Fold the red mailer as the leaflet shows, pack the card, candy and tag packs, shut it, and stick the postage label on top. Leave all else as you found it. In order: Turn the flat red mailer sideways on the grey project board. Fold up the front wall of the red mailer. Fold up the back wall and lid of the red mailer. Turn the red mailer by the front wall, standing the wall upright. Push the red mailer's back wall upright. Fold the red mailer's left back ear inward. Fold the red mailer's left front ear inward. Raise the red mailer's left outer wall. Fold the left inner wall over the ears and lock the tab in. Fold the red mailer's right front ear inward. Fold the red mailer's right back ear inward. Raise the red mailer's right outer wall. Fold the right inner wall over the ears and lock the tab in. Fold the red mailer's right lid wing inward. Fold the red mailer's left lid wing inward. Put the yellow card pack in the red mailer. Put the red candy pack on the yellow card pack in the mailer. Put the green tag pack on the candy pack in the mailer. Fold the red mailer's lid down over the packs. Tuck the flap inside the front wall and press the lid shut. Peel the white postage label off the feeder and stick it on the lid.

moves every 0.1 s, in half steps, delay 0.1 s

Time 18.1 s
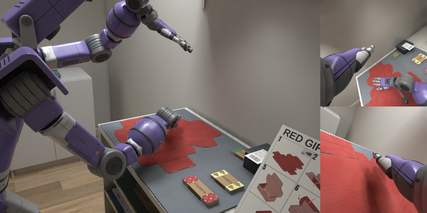C522 R515646530506595530520469593029t555604574i527642599m504653601r482645597e463625438 L509558514500599488405496468030t555396574i526356596m505347602r482355598e439558545

L508586520483516493500e478600516
L502590524484514491500e469604515
L497594528485510489500e461604514
L491598530487508488500e451606509
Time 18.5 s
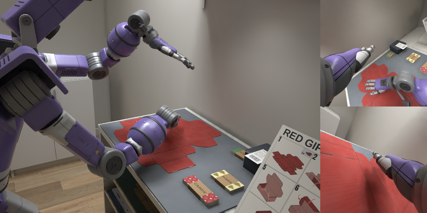C522 R515646530506595530520469593029t555604574i527642599m504653601r482645597e463624438 L511575518504597476402499480030t555396574i526356596m505347602r482355598e435578549

L483598534488506486500e443606504
L475600539491504486500e431606500
L468598541493502485500e425598495
L458600544497500488500e415592491
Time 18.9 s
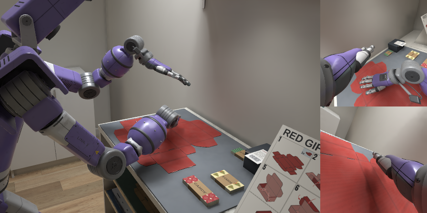C522 R515646530506595530520469593029t555604574i527642599m504653601r482645597e463624438 L507598526513593467402508484030t555396574i526356596m505347602r482355597e418607550

L453596545501496488500e411582487
L446594545504494488500e403574484
L437590543507494490500e398566481
L430582543511494491500e398554478
